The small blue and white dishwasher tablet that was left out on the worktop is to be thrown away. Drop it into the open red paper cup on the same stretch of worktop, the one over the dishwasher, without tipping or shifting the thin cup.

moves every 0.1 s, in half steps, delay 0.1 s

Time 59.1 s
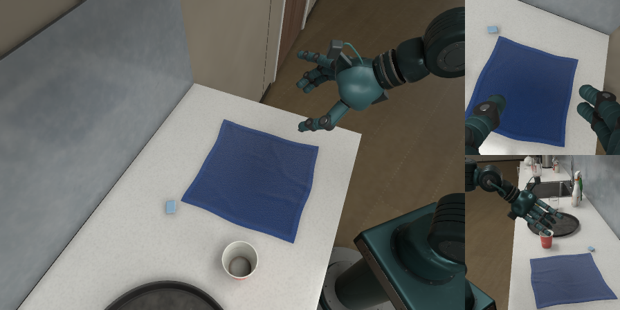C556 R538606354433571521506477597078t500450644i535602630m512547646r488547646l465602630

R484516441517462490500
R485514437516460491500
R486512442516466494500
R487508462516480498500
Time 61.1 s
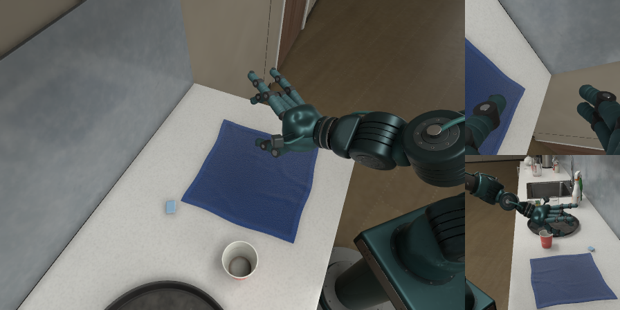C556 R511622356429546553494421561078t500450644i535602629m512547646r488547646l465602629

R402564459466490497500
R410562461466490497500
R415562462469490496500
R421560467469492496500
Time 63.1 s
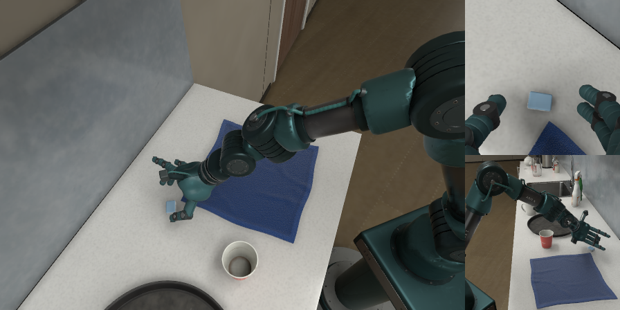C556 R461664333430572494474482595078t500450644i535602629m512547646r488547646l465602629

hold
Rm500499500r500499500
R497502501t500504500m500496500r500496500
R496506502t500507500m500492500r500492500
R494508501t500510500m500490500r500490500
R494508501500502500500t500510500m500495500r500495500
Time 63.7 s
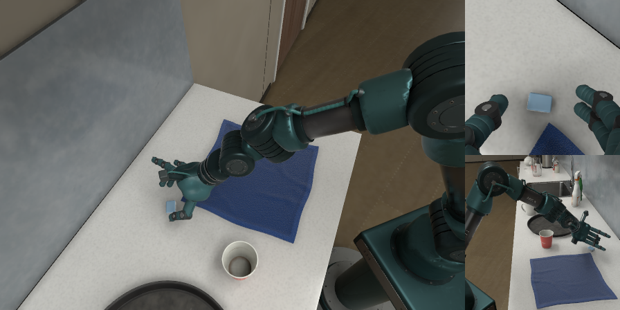C556 R460664334430572494474482595067t500455644i535602629m512540646r488540646l465602629

R494510501t500505500m500495500r500495500
R494510501t500504500m500496500r500496500
R494508501t500501500m500499500r500499500
R494508501t500506500i500498501m500496500r500496500l500498501
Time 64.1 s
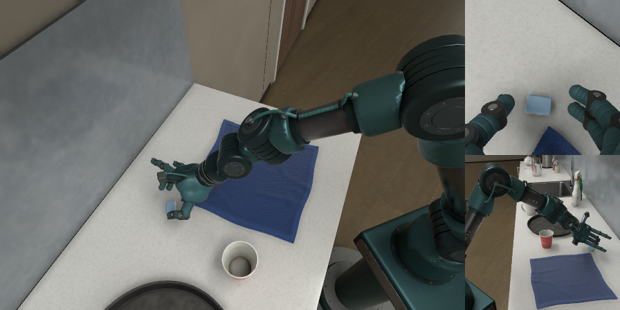C556 R459666334430572495475482595057t500460644i535602629m512536646r488536646l465602629

R494510501t500502500i500501500m500498500r500498500l500501500
R496510502
R497508501t500507499i500498502m500494499r500494499l500498502
R497510501500502500500t500502500i500501500m500500501r500500501l500501500
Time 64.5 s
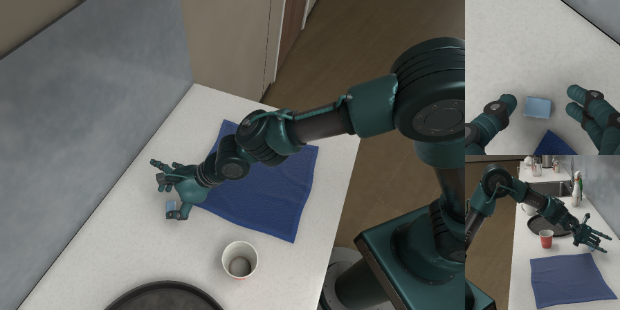C556 R458668334430572495475482595052t500463644i535602629m512533646r488533646l465602629

R497510501t500501500m500501500r500501500
R497510501
R499510502
R500512500m500501500r500501500
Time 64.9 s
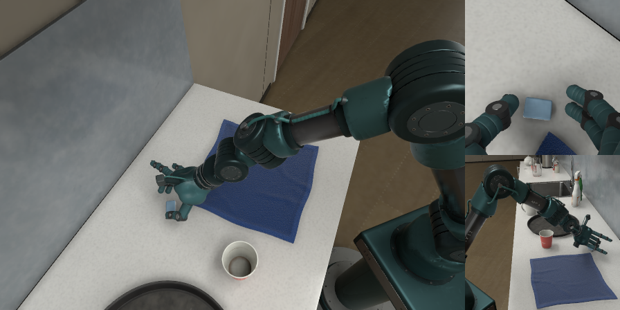C556 R457670334430572496475482595051t500465644i535603629m512533646r488533646l465603629

R500510500
R500510500
R500510500
R500512500
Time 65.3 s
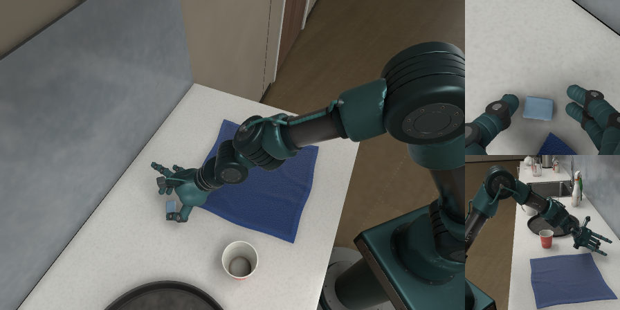C556 R457673334430572496475482595051t500465644i535603629m512534646r488534646l465603629

R500510500
R500508500
R500506500
R500506500
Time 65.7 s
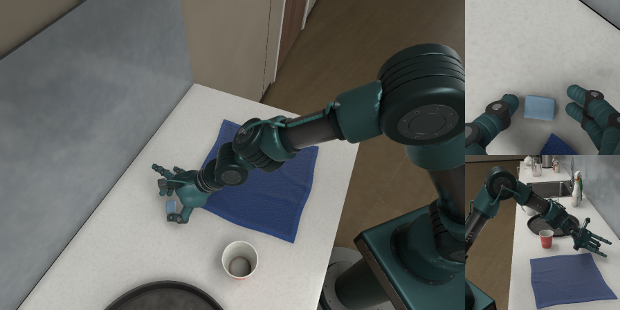C556 R457674334430572496475482595051t500465644i535603629m512534646r488534646l465603629

R500506500
R500508500
R500508500
R500500500t500499500
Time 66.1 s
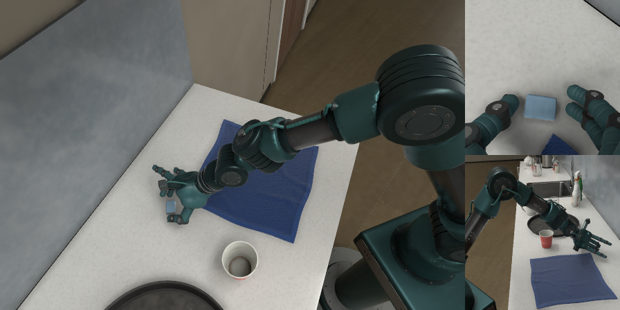C556 R457675334430571495475482595051t500465644i535603629m512534646r488534646l465603629

hold
Rt500498500
Rt500499500
hold
Rt500499500
Rt500501500m500498500r500498500
Rt500505500m500495500r500495500
R500502500t500508500m500492500r500492500
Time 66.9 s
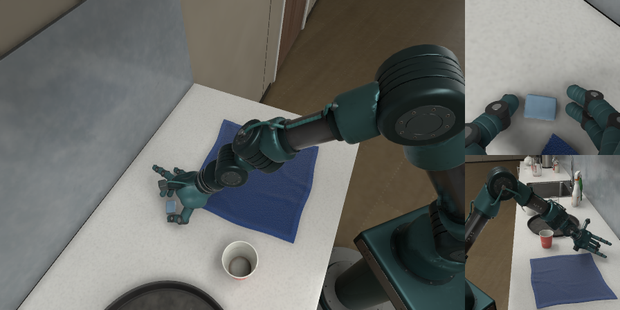C556 R457675334430572496475482595049t500465644i535603629m512532647r488532647l465603629

Rt500511500m500490500r500490500
R500504500t500512500m500489500r500489500
Rt500512500m500489500r500489500
Rt500502500i500499501m500499500r500499500l500499501
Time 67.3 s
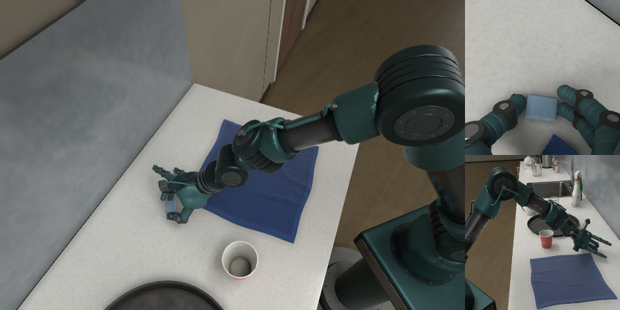C556 R457676334430572495475482595029t500474645i535603629m512520647r488523647l465603629

R499502502t500504498i500496504m500500499r500496498l500496504
Rt500507497i500494505m500498498r500492497l500494505
R500498500i500494505l500494505
R501484498t500509497i500494505m500495498r500490497l500494505
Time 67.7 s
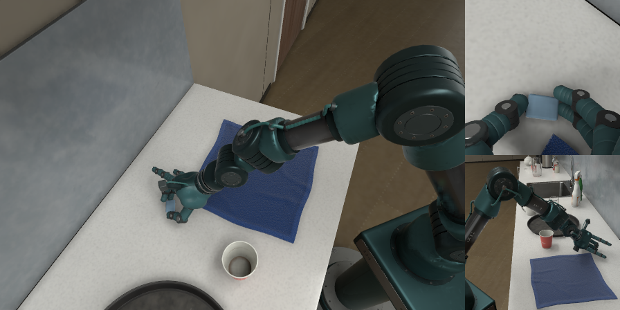C556 R457676334430572496475482595027t500475644i535598633m512518645r488524647l465598633

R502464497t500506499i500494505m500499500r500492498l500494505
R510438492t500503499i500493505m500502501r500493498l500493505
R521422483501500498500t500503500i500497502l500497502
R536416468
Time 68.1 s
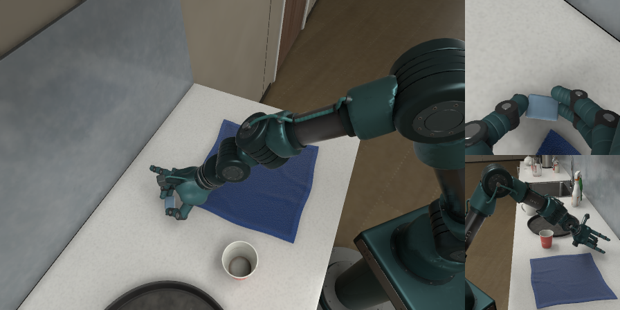C556 R460664333430572496475482595028t500475644i535591639m512518645r488524647l465591639

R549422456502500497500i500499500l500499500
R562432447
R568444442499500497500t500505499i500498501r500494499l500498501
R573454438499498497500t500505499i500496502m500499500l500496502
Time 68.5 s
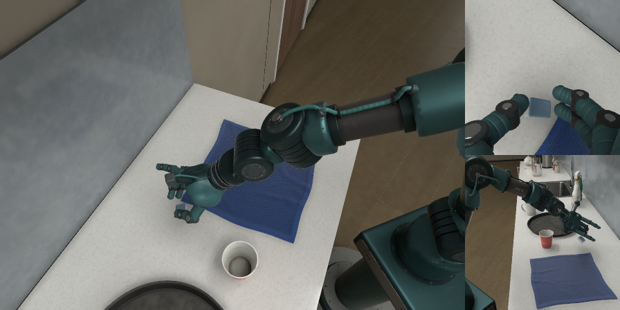C556 R472649322431573496475481595023t500477644i535589639m512518645r488518645l465589639

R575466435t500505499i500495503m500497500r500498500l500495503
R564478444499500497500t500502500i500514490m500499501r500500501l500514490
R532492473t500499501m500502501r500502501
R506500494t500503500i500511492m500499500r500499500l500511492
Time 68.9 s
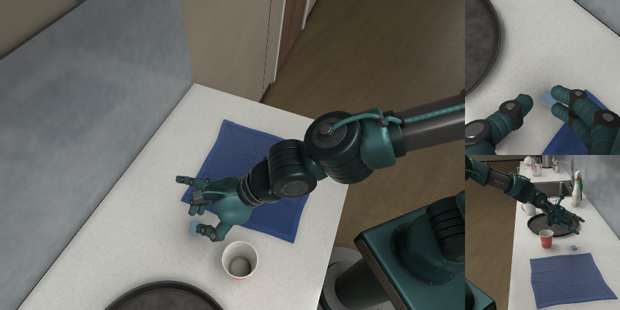C556 R484644311432574496475482595020t500480644i535598633m512517646r488518646l465598633

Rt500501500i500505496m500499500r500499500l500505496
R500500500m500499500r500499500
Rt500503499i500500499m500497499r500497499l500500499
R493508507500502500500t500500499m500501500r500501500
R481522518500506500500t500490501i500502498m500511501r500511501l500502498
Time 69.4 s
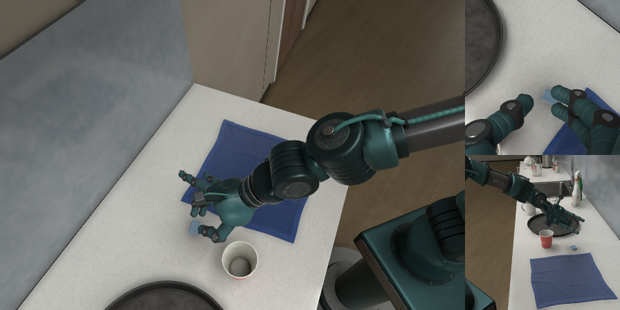C556 R484644311433574496475482595017t500481644i535600632m512516646r488516646l465600632

R471544526500510500500t500478501i500502498m500522501r500522501l500502498
R466566530501514503500t500477501m500522501r500522501
R471576526501514503500m500515500r500515500
R479570520499514502500
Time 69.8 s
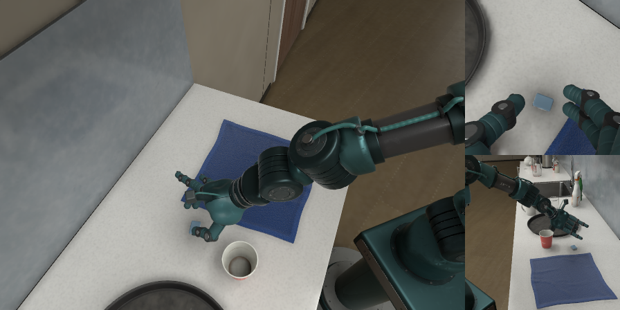C556 R478655317432573502483482597053t500465645i535598633m512536647r488537647l465598633

R487560513500510500500i500503498l500503498
R494546506
R499530502i500504496l500504496
R500512500i500504497l500504497
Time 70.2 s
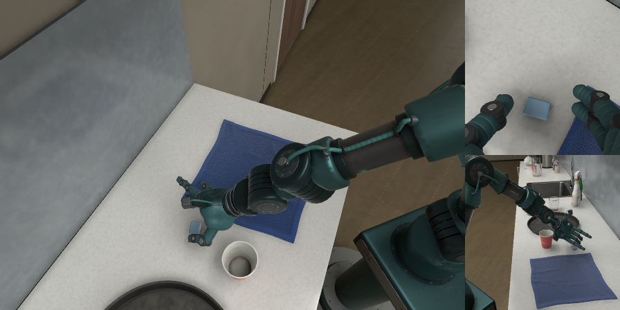C556 R475667319432573505488482598064t500458645i535599632m512540647r488541647l465599632

R500502500
hold
Rt500501500
R500502500t500504500m500496500r500496500
R500508500t500505500m500495500r500495500
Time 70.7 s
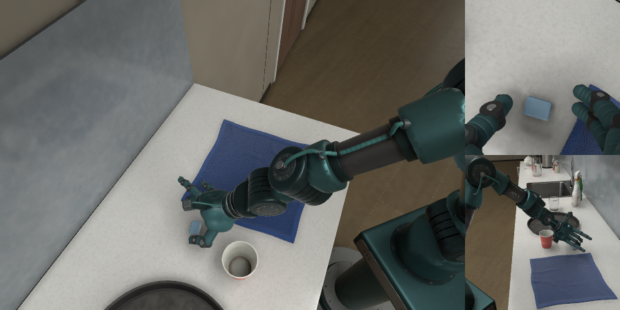C556 R475668319432573505488482598064t500458645i535602629m512540647r488540647l465602629

R500512500500502500500t500505500m500495500r500495500
R499512502t500501500m500499500r500499500
R500510500499502502500t500505499i500498502m500497499r500497499l500498502
R500510500t500502500i500501500m500498500r500498500l500501500
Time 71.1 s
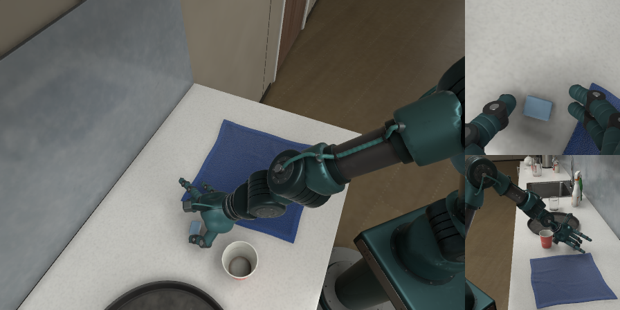C556 R475670320432573506489482598056t500462644i535602629m512536647r488536647l465602629

R500512500502502501500t500503500i500499500m500498500r500498500l500499500
R500512500t500506499i500498501m500495499r500495499l500498501
R501510498t500501500i500502498m500499500r500499500l500502498
R500510500t500499500i500504496m500501500l500504496
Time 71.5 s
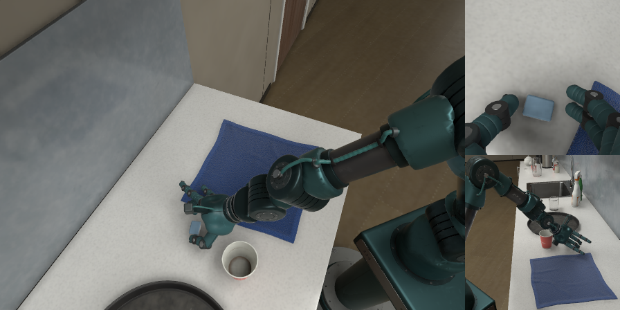C556 R475672319432573507490481598048t500466644i535598633m512532646r488532646l465598633

R500512500i500504496l500504496
R500512500i500504496l500504496
R500510500i500504496l500504496
R500508500i500504496l500504496
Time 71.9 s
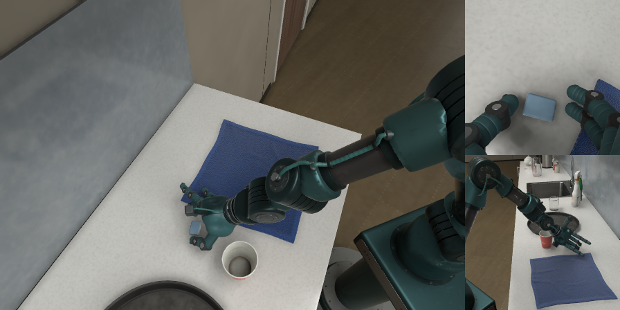C556 R475675319432573507490481598051t500464644i535599633m512534646r488533647l465599633

R500508500
R500506500
R500500500
Ri500504496l500504496
hold
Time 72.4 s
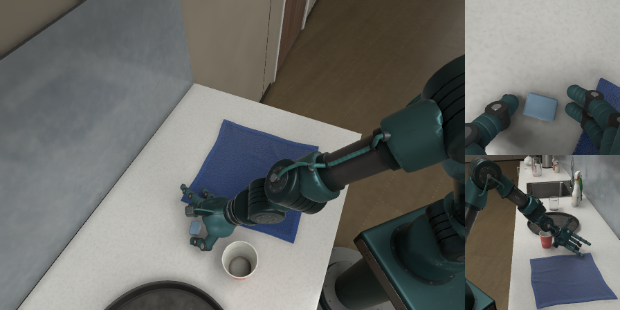C556 R475675319432573507490482598051t500464644i535598633m512534646r488533647l465598633

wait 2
Ri500504496l500504496
Rt500501500i500505496m500499500r500499500l500505496
Rt500504500m500495500r500495500
R499502502t500508500m500492500r500492500
Rt500511500m500490500r500489500
R500504500t500512500m500489500r500489500
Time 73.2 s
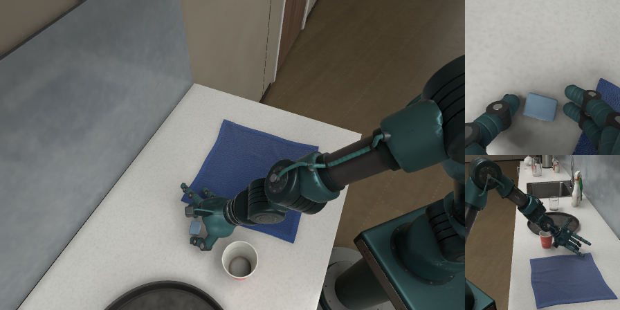C556 R475675320432573507490482598042t500468644i535601630m512528646r488528647l465601630

Rt500512500m500489500r500489500
Rt500501500m500495500r500500499
Rt500498500m500495500r500500499
Rt500504498i500500499m500499499r500494498l500500499
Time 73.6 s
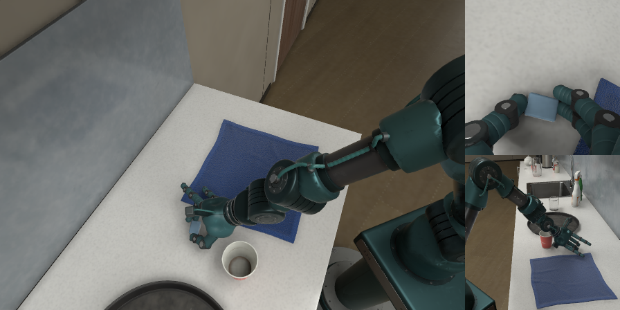C556 R475676319432573507490482598029t500474645i535602630m512518646r488524647l465602630

R500500500t500508498i500498502m500497499r500490498l500498502
R500486500t500511497i500495504m500495498r500488497l500495504
R500468500t500508498i500493505m500498499r500491498l500493505
R504444498t500504499i500494505m500501500r500493498l500494505
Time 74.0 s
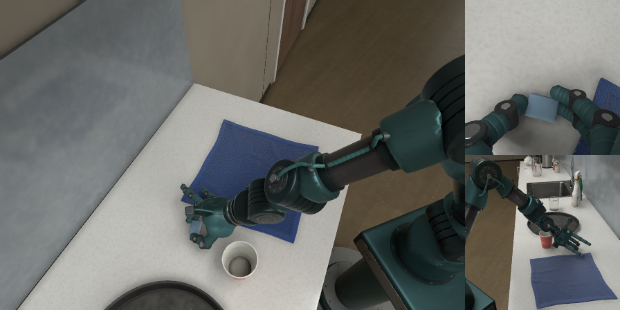C556 R475674319432573507490481598026t500475644i535597634m512514645r488524647l465597634

R506428494498500499500i500494504l500494504
R511414491i500495503l500495503
R517410485499500497500i500498501l500498501
R527410477i500497502l500497502
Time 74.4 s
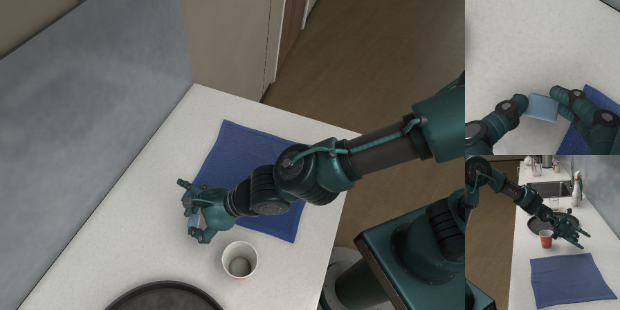C556 R477658318432573506490482598027t500475644i535589639m512516645r488524647l465589639

R534414470
R543426461
R553436454499500497500
R562458447
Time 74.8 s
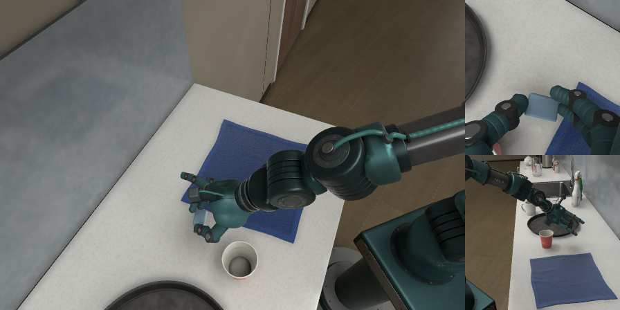C556 R485641311433574506490482598027t500475644i535587641m512516645r488524647l465587641

R568480442
R564510444501500498500
R555536450
R539550463499500497500
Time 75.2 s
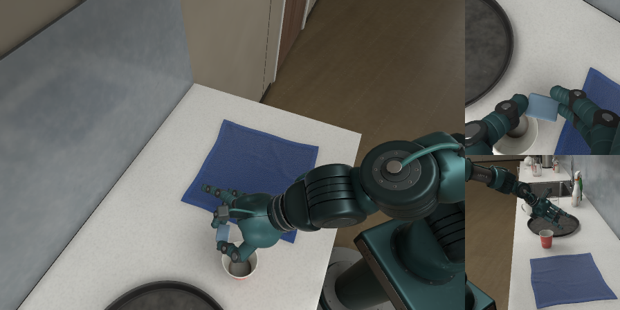C556 R499639299434574507490482598027t500475644i535587641m512516645r488524647l465587641

R526550476
R514544486
R509534494
R504518498
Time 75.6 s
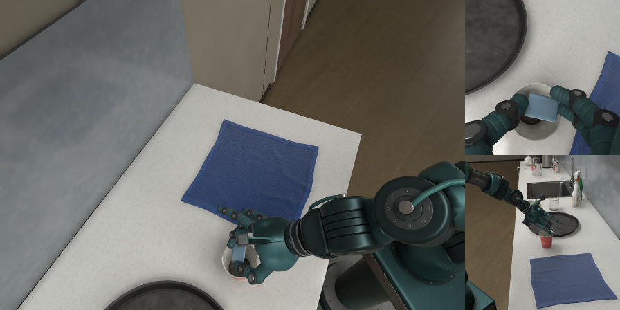C556 R504649294434575507490483598027t500475644i535587641m512516645r488524647l465587641

R501506498
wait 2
Rt500503499r500494498
R500498500t500501500r500498500
R500496500t500499500r500501500
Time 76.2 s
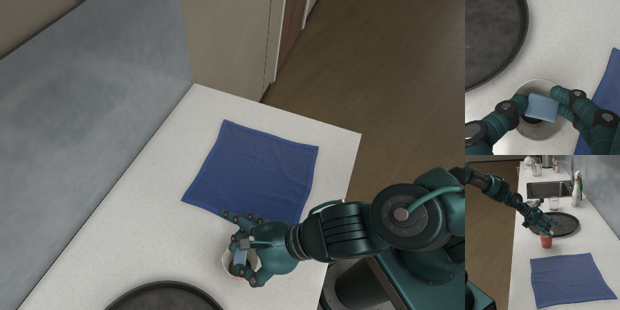C556 R504650294434575506490483598027t500475644i535587641m512516645r488524647l465587641

Rm500501500
Rt500499500m500502500r500501500
R500498500t500499500m500502500
R500496500t500497500m500503500r500502500
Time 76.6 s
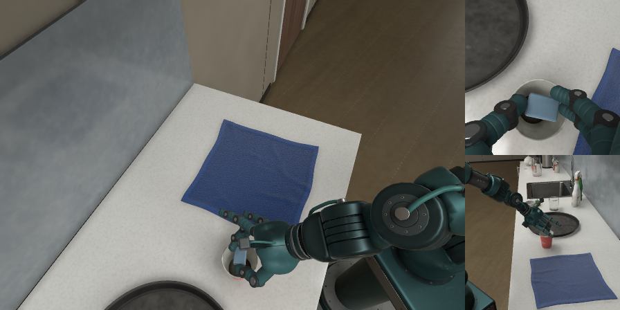C556 R504650294434575506490483598030t500474644i535587641m512517645r488526647l465587641

R500494500t500493500i500504497m500509501r500505500l500504497
R500484500t500490500i500510493m500514501r500508499l500510493
R502470501t500488500i500512492m500516501r500510499l500512492
R507452500t500487500i500510492m500515500r500511499l500510492
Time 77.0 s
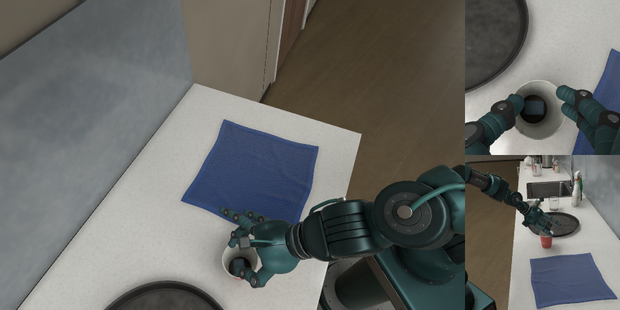C556 R504647294434575506490483598044t500468644i535593637m512527646r488532647l465593637

R513438499t500487500i500506495m500514500r500511500l500506495
R523426498t500486500i500504496m500513500r500511500l500504496
R532424500t500486500i500504496m500512500r500511500l500504496
R536432500t500491500i500504496l500504496
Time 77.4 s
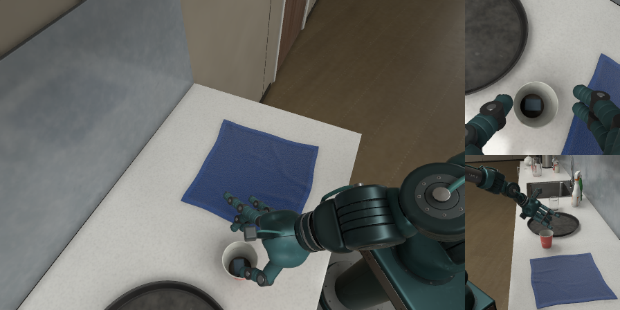C556 R508633294434575506490483598072t500454645i535600632m512544647r488545647l465600632

R536442500i500502498r500504500l500502498
R532454500m500502500
R527466499
R516482498
